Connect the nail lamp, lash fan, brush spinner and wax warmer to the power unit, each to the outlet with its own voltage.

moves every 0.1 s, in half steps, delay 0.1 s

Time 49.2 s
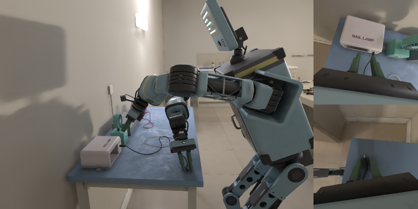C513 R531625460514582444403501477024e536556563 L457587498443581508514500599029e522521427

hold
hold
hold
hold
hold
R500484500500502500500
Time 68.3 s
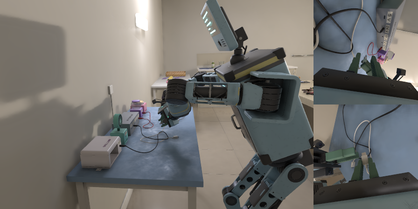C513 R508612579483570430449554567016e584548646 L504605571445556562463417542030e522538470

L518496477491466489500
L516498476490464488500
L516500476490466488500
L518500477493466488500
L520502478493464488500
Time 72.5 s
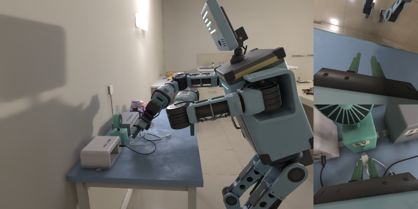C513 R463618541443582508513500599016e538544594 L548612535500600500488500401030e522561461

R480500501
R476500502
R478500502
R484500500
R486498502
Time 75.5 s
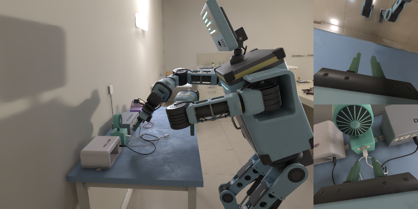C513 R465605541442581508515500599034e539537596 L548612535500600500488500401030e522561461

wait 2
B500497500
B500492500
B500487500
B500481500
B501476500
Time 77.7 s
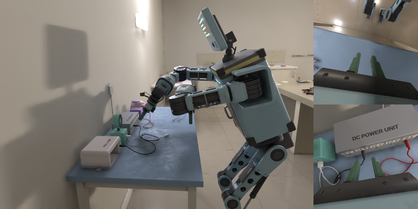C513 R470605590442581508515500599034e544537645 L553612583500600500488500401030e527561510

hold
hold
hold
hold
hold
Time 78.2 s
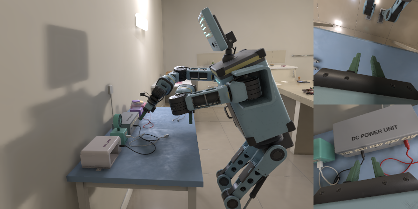C513 R470605590442581508515500599034e544537645 L553612584500600500488500401030e528561510

hold
R509502492499496496496 L507500484
R520504486499490493500 L516500463
R533506477500482487500 L527500441
R544508469499476483500 L534500425
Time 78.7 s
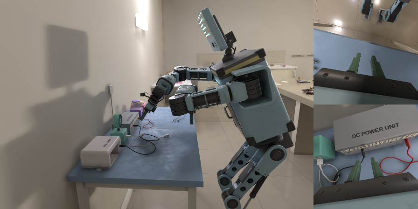C513 R472606589444583506511500599030e544537646 L555612580500600500488500401030e527562507

R550510463499474480500 L536500418
R555512462502472477500 L536500421
R556512464503472479500 L530500436
R556512464503472479500e497494490 L520500455
R556512464505472478500 L509500477
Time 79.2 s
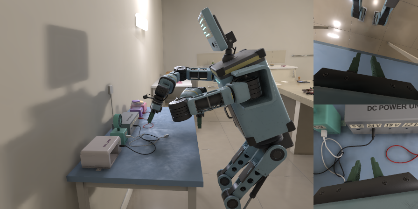C513 R486608579460592495486500599030e545537646 L564612560500600501488501401030e527564492

R556510464505472478500
R557508465506472479500
R557510468509470480500
R556510467509470480500
R553510466509472480500
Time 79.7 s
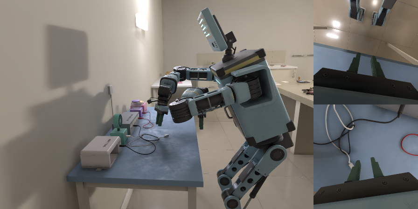C513 R501611569481598492460500592030e543536641 L565612557500600500488500401030e527564490

R551508468510474481500
R548508473510476484500
R536506481508482488500
R525504487506488492500
hold
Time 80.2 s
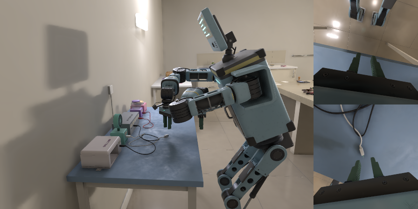C513 R514613562498600498440500580030e541538632 L565612557500600500488500401030e527564490

R503500497502498499500
hold
R500500500
R500502500500500500487
R498516501
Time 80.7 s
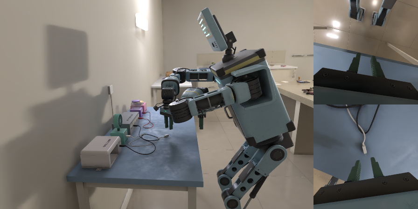C513 R516613560500600500438500578030e541538631 L565612557500600500488500401030e527564490

R498532501
R498546501
R498552501
R498542501e501516494
R500524500
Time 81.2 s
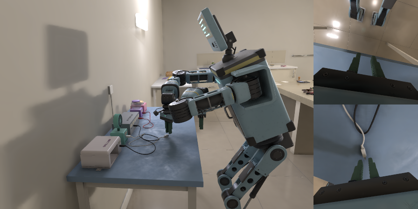C513 R516623561500600500437500578017e540544630 L565612557500600500488500401030e527564490

R500510500
hold
hold
R500498500498500501483
hold
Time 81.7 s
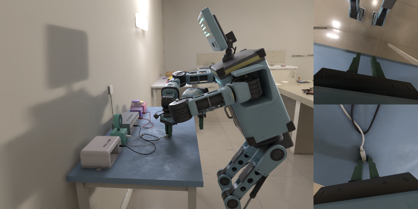C513 R516626561500600500437500578017e541545629 L565612557500600500488500401030e527564490

R499500498500500500500
hold
hold
hold
L495498494499494498504
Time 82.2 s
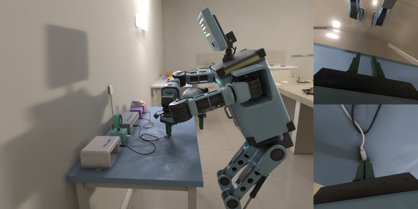C513 R516626561500600500437500578004e541545629 L565612557500600500488500401030e527564490

L488498486496488498500
L484496477493480495500
L482494469492474494500
L481496459491468492500e503490456
L483496452490466491500
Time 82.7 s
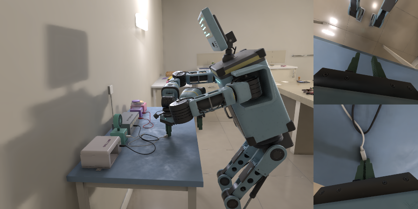C513 R516626561500600500437500578004e541545629 L562611552503600496502496400034e527564484

L483494449490466491500
L485492448491466492500
L488492445492466491500
L488494445493466488500
L489494446493466488500
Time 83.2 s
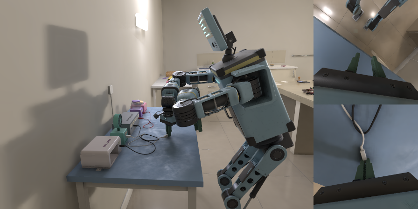C513 R516626561500600500437500578004e540545629 L557609538514599491534486407034e530562468

L488494448494466490500
L488494448494466490500
R500498500 L486494449495466488500
R500488500 L484492453495466488500
R500476500501496502500 L483492454495466488500
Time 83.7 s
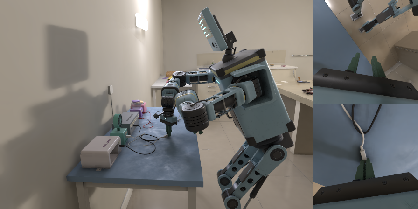C513 R516626561500600500437500578004e540545629 L554608524528596492560476423034e538560450

R500472500505486503500 L483494457497466487500
R496470498509478508500 L480494460498466486500
R492470491512472511500 L476492462500466487500
R488470486513468513500 L475492464500466487500
R486474480512466514500 L473494468500466487500
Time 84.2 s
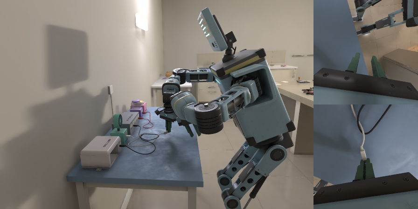C513 R515618560494600505427492568004e540539627 L548605512541591502578466447034e548557436

R484478474509466514500 L470494473501466489500
R481484471509466514500 L467492476501466489500
R480488470507468515500 L464492478503466487500
R482492469506468516500 L462494482504466489500
R482494466506466516500 L459494485504466489500
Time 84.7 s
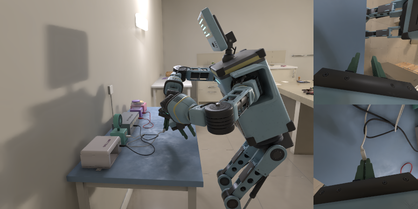C513 R510613553479597510411476540004e540534618 L540603504549586518586457473034e555555429

R481496464504466517500 L456492487505466488500e508492494
R479498465504468517500 L454492489505466488500e508494494
R481496464501468517500 L451492491505464491500e506496495
R481496464501468517500 L451494494507466489500e503500497
R481496464500466518500 L449492495508466491500
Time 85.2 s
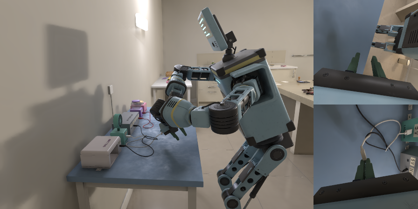C513 R505612544461592504409461510004e541532611 L527601501548579538585448500034e558554427

R479496463498466517500 L449492495508466491500
R481496461498468517500 L446492495509466492500
R484496462497468518500 L445494496509466492500
R484496462496466517500 L446494495509464492500
R484494462494466515500 L446494495510466494500
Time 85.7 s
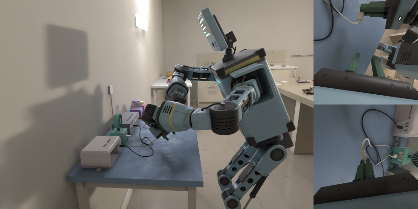C513 R499611533447584489418446483004e541532609 L513599500539571559577439521034e558555427

R484494462494468515500e500500497 L444498495510466494500
R484496462493468516500e500500500 L446502501510466494500
R485494463492468515500e498508504 L459510513509466495500
R487494466492472512500 L476518525510470497500
R491496474494478508500 L489516525509476498500
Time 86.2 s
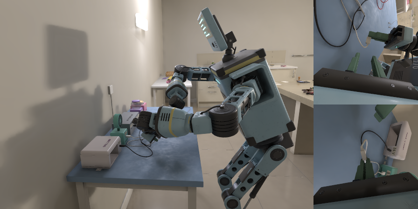C513 R495609523442575467435433463004e541533608 L499599500522562575563432538034e558557428

R493498482495486507500 L497514518504484499500
R495498491498492504500 L501506510503492500500
hold
hold
hold
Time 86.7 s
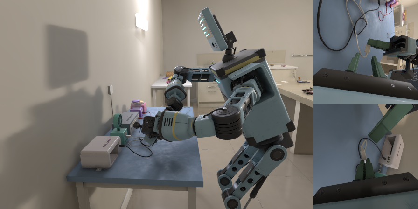C513 R493609518443570458444429457004e541535609 L498602505512558581557429542034e560558427

L499504514500500500496
L499510527
L502518537500502500500
L504522539498502501500
L503518531
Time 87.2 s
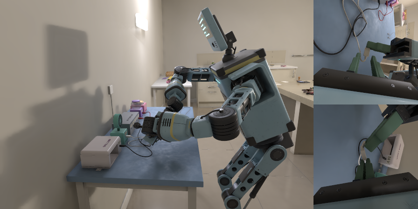C513 R493609519443571458444429457004e541535609 L498605511512558580557430542031e559560428

L503512519
L501506507
Le497494500
hold
L500500500500500500469
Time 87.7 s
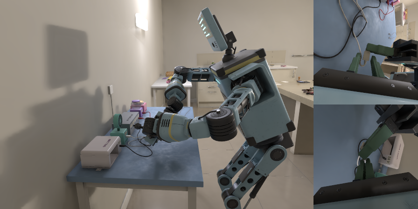C513 R494609518443571458444429457004e540535609 L498607514512559580558430542031e557561430

hold
hold
L500502500500500500500
L500500500
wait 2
R500498500500500500527
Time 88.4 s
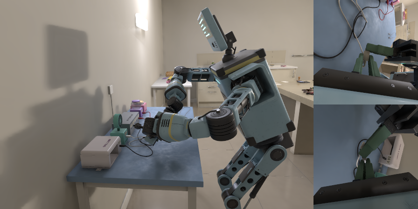C513 R493609518443571458444429457004e540535609 L498607514513558580558430542016e557561430

hold
hold
L500500500
hold
hold
R507494505
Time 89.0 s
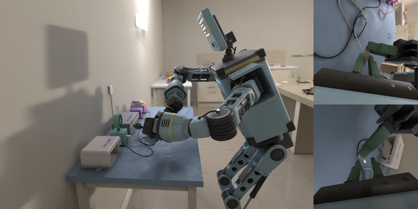C513 R493609518443571458444429457031e540535609 L498607514513558580558430542016e557561430

R516484513
R526474531499504496500 L500500500500504503500
R536470553499508490500 L502500499495508507500
R537480576499512483500e504462567 L502500499493514511500
R533494592498516478500e507470577 L502500499490520516500
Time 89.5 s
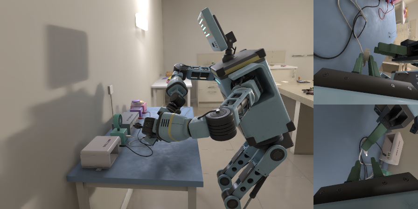C513 R499604525444572459440431459031e540530616 L498607514513560579561432541016e556561430

R530508602496518477500e510482588 L502500499487526519500
R529514603496518477500 L503500500486528517500
R527516605496518477500 L503502500486530517500
R526512603495518478500e527494595 L502498499485530520500
R526514603494518477500e533494592 L503500500488530520500
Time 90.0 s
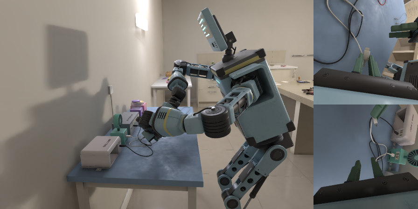C513 R507605552454581465422444473031e544526640 L499607514520571568579448531016e552559433

R526514603492516478500e540496592 L503498503490530519500
R526516603492516478500e546500589 L501498502490532519500
R526512600491518479500e552502587 L501496502493532519500
R528514599489518478500e559502586 L504502505494532518500
R526512600488518479500e566504583 L502498506496532517500
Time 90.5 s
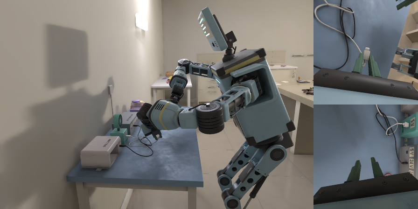C513 R515608580465587465409460491031e556525665 L499607514524581554594466510016e548557437

R525510599487518482500e573512582 L501494507497534518500
R526514600489516481500e582534583 L504500507498534517500
R525512599487516482500e588538575 L501498507498534517500
R522508599486518483500e589524564 L499494508500534516500
R525514599485518482500e590524555 L503502510500534513500
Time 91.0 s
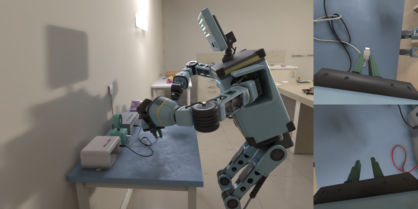C513 R522611608475588459403477510031e577531688 L500606516525587544596483480016e545556440

R525512599483516483500e591530547 L503500510502534512500
R521504594483516486500e585522536 L502490512503536513500
R522512589484516487500e574520527 L505500512501536510500
R517508574487512490500 L503498513501536510500
R512504555491508492500 L502496514502538509500
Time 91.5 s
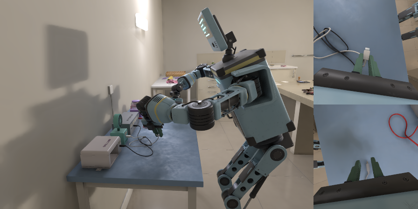C513 R529614634480584449404494529031e600538699 L501606519528589535585493449016e541556445

R507504533495506494500 L503498513502538506500
R503502513 L504498515502536506500
L503496516501536504500
R502500499500500500500 L503498516500538503500
L504498517500538503500e480492532
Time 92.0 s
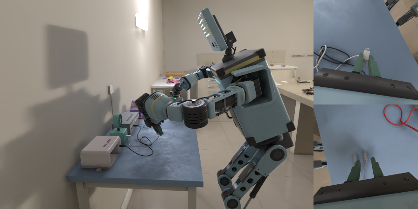C513 R531615642481582446406500533031e606540701 L502605523533591526563500422016e536556452

L506498516500538503500e482490531
L504496517500538500500
L504498517500538500500
L504498517500536503500
L504498517500536503500
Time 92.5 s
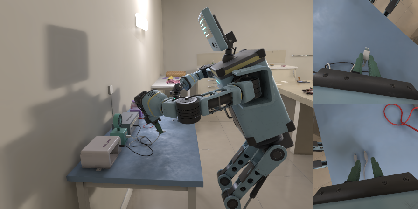C513 R531615642481582446406500533031e607540701 L503604528539591512530500405016e531555461

L503498519500538500500
L503498519500538500500
L503500519500538500500
L503500519500538500500e487478534
L503498519500538500500e487468534
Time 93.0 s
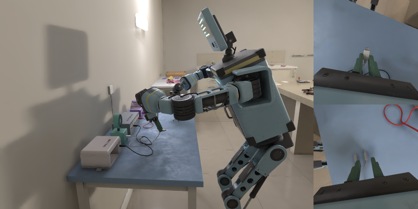C513 R531615642481582446406500533031e607540701 L504604533540592498495500400016e528554471

L501496520501536502500e490474532
L503500519500536500500e490476535
L503500519500538500500e491478536
L500500516500530500500
L501500507
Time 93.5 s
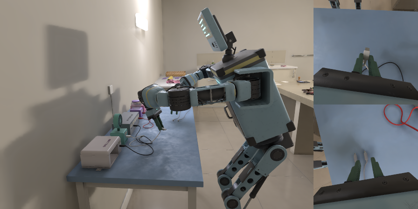C513 R531615642481582446406500533031e607540701 L504603538537592484460500408016e525547481

L501502502500502500500
R499500498
hold
L499500506500508500500
L500500513500524500500e497482521
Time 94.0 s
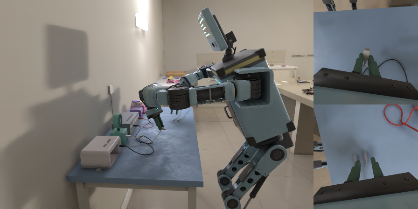C513 R531615642481582446406500533031e606540700 L504603539536592482454500411016e524547482

L500500518500536500500e496474532
L495498519500538500500e497482537
L494500521499538498500e498492538
L491500520499538498500e499492537
L491500520500538500500e498482541
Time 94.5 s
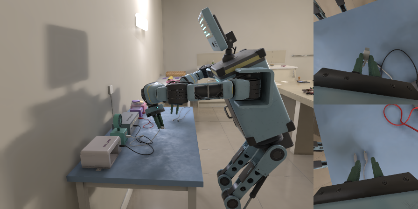C513 R531615642481582446406500533031e606540700 L504603543529591471430500429016e523543491

L487500522500538500500e501478538
L485502520499538498500e502488540
L484502521499538498500
L481500521498538501500
L481504521498536501500
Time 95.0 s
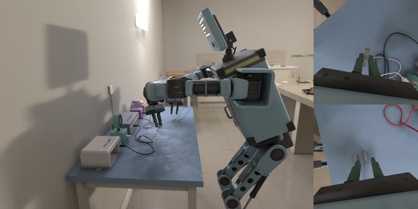C513 R531615642481582446406500533031e606539700 L500603549518591462409501458016e524540502

L480504522498536501500
L477504522497538500500
L475506520497538500500
L475506520498538501500
L474506522498538501500
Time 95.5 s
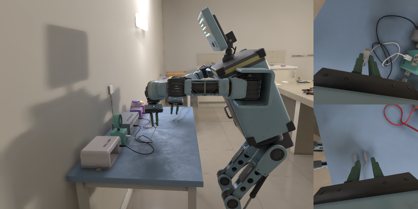C513 R531615642481582446406500533031e606540700 L494605555503590456400500493016e525540511

L474506522497538500500e508496525
L473508520497538500500e506496523
L473508520498538501500e504498517
L471508519498538501500e504500515
L471508519498538501500
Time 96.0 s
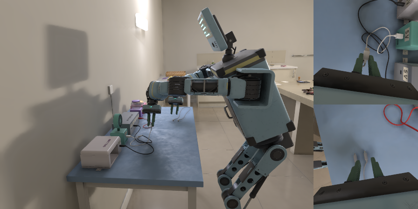C513 R531615642481582446406500533031e606540700 L487607561487589455404500529016e527540517

L471510519498538501500
L474512519497538503500
L474508519498538504500
L474508516500538503500
L473510515498536501500
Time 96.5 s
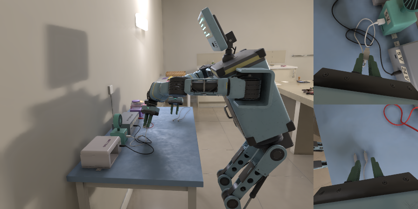C513 R531615642481582446406500533031e606540700 L479609566470587461421500561016e527541520

L476510515497536503500
L477510516498538504500
L477508514500538503500
L479508512500538503500
L481510511500538503500
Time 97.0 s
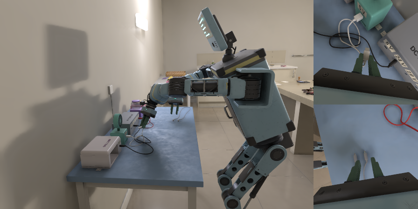C513 R531615642481582446406500533031e606540700 L473611570456586472447500585016e527542518

L482510510498538504500
L485508510498538504500
L486506509500538503500
L488506507501536504500
L491506505501536504500e494492471
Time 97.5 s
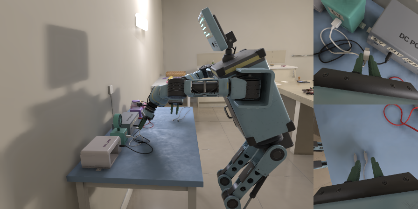C513 R531615642481582446406500533031e606540700 L468614573446584489481500598016e525542511

L494506505500536503500
L497504505501530502500
L498504504501522502500
L500502503501514502500
hold
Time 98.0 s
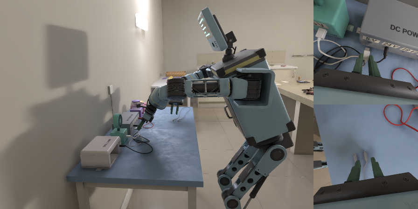C513 R531615642481582446406500533031e606540700 L467615575443582506510500599016e524541504

L500498500500502500500
hold
L500500500
hold
L497500500500500497500
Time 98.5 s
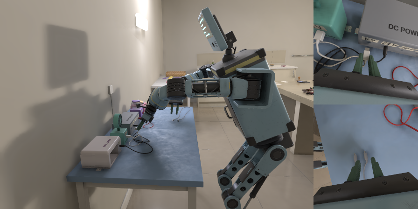C513 R531615642481582446406500533031e606540700 L466615575443582508513500599016e524541503

L493500501498504491500
L486498502499504490500
L478498502
L477500504
L481502503
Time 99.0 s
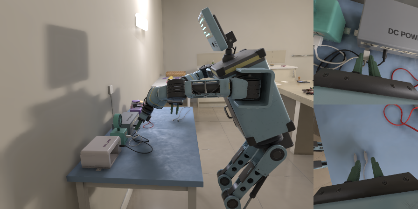C513 R531615642481582446406500533031e606540700 L463615575448585508515499599016e524542505

L486500502
L486500502
L480500501
L476500502
L476500502
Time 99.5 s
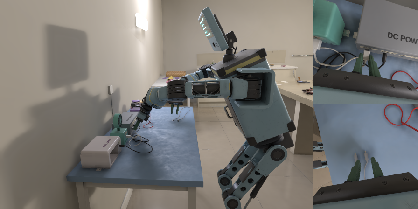C513 R531615642481582446406500533031e606540700 L461615575449586508515500599016e525543507

L483500501
hold
hold
L493500501
L500500500
hold
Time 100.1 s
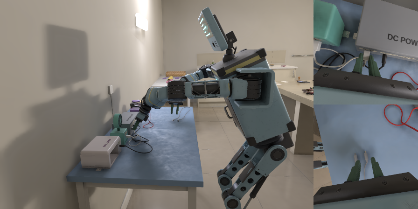C513 R531615642481582446406500533031e606540700 L460615575449586508515500599016e525544507

L500500500
hold
hold
R496512493500500500494 L500500500500500500518
R494528484 L498500501
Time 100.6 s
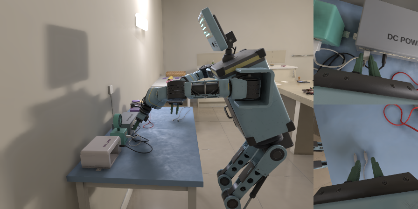C513 R531615642481582446406500533031e606540700 L460615575448585508515500599016e524544507

R492540478
R492544475 L500498500
R493534480 L509488498
R495520488500500500476 L517474496e497470484
R499508496 L527458488
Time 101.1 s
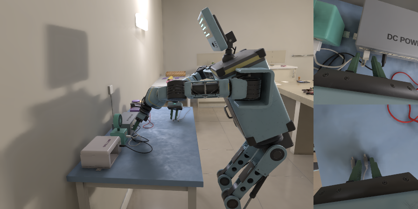C513 R529624637481582446406500533025e599542699 L461614575448585508515500599034e524543506

L533450477
L525456461
L515470446
L505484449
L499494462
